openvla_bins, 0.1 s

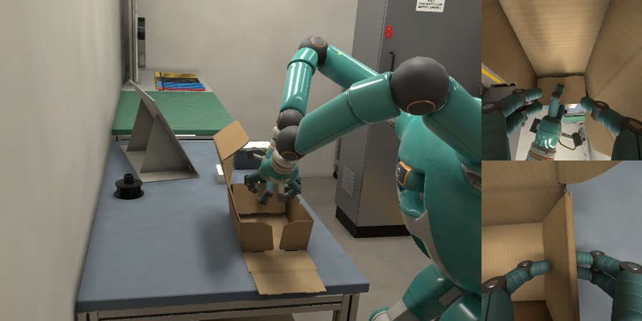R 47 110 1361, -37 90 23, -15 -30 94, 30, tips 0 -24 129, 12 22 130, -12 22 130. L 71 77 1225, -16 48 86, -99 -10 -13, 55, tips 0 36 139, 12 -36 140, -12 -36 140. Base. Camera 566, 5 -95 -31

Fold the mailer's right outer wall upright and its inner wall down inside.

128 128 128 128 128 128 59 128 128 128 128 128 128 128 128 128 126 137 142 129 128 129 108 128 128 128 128 127 128 128 128 128 128 128 128
